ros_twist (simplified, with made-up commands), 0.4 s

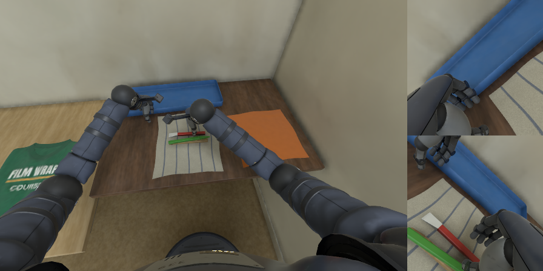R 568 5 64, 0 0 -100, 98 18 0, 36, tips 15 22 124, 21 72 125, 4 73 126, -12 73 121, -28 75 110. L 657 192 62, 0 0 -100, -100 4 0, 38, tips 15 -20 124, 21 -73 125, 4 -74 125, -13 -74 121, -28 -75 110. Base. Head -5 53. Camera 123 -5 605, 60 -5 -80, -8 -100 0

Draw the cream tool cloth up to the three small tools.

right_twist: {linear: {x: 0.160, y: -0.125, z: 0.004}, angular: {x: 0.00, y: 0.01, z: -0.11}}
right_gripper: {position: 0.038}
right_thumb: {thumb_x: 0.000, thumb_y: 0.000, thumb_z: 0.000}
right_index: {index_x: 0.000, index_y: 0.000, index_z: 0.000}
right_middle: {middle_x: 0.000, middle_y: 0.000, middle_z: 0.000}
right_ring: {ring_x: 0.000, ring_y: 0.000, ring_z: 0.000}
right_little: {little_x: 0.000, little_y: 0.000, little_z: 0.000}
left_twist: {linear: {x: 0.014, y: -0.057, z: -0.013}, angular: {x: 0.00, y: 0.00, z: -0.02}}
left_gripper: {position: 0.038}
left_thumb: {thumb_x: 0.000, thumb_y: 0.000, thumb_z: 0.000}
left_index: {index_x: 0.000, index_y: 0.000, index_z: 0.000}
left_middle: {middle_x: 0.000, middle_y: 0.000, middle_z: 0.000}
left_ring: {ring_x: 0.000, ring_y: 0.000, ring_z: 0.000}
left_little: {little_x: 0.000, little_y: 0.000, little_z: 0.000}
cmd_vel: {linear: {x: 0.000, y: 0.000}, angular: {z: 0.000}}
head: {pan: 0.00, tilt: 0.00}
